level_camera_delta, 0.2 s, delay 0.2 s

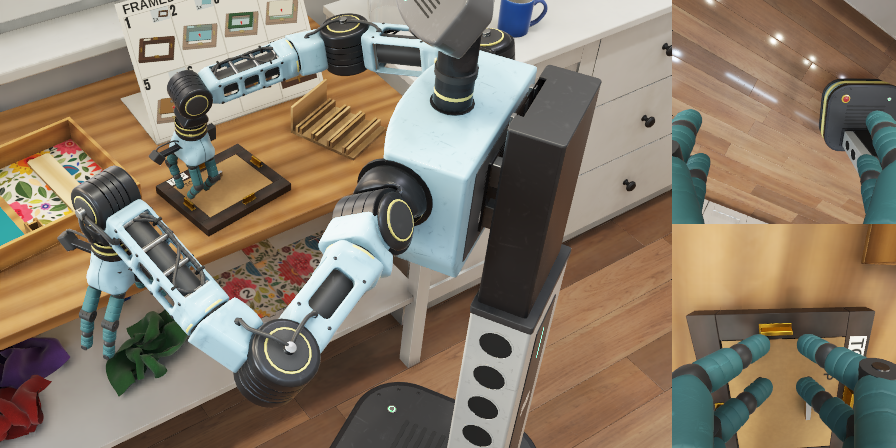R -237 1306 1523, -4 100 5, -68 -7 73, 18, tips 19 -17 131, 19 17 131, -19 17 131, -19 -17 131. L -268 1102 994, 0 100 0, 45 0 90, 112, tips 19 66 131, 19 -66 131, -19 -66 131, -19 66 131. Base. Camera 1371, 2 68 73, 100 -3 0

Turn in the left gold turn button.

R483499471503500503499t500500500i500500500m500500500r500501500 L500500500500500500500 B500500500
